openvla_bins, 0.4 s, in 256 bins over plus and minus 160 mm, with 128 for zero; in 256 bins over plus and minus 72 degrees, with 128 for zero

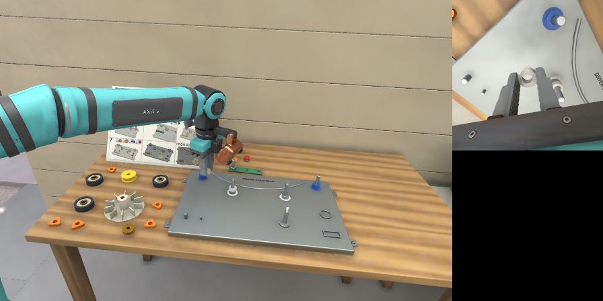R -62 59 852, -4 86 51, 50 -42 76, 23. Camera 595, 4 -86 -50

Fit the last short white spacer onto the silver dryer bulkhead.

203 133 125 128 128 128 1
